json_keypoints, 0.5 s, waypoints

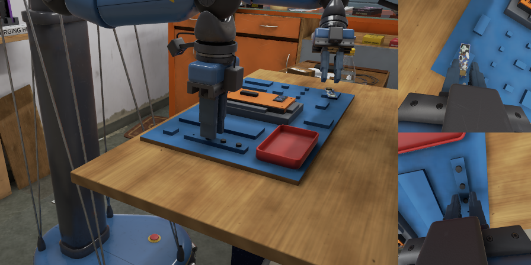R 491 -202 38, 0 0 -100, 0 -100 0, 18. L 600 223 54, 20 -55 -81, -94 -34 0, 21. Base. Camera 771 -738 296, -45 79 -40, 86 50 2
{"right": {"points": [491.2, -202.1, 158.2, 491.0, -183.1, 38.2, 491.1, -221.5, 38.2]}, "left": {"points": [575.9, 288.9, 151.0, 581.3, 215.9, 53.7, 619.5, 229.8, 53.9]}, "base": [0.0, 0.0, 0.000]}

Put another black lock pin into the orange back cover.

{"right": {"points": [491.6, -202.1, 150.2, 491.5, -192.1, 30.2, 491.6, -212.5, 30.2]}, "left": {"points": [575.9, 289.1, 150.9, 581.3, 216.1, 53.6, 619.5, 230.0, 53.8]}}
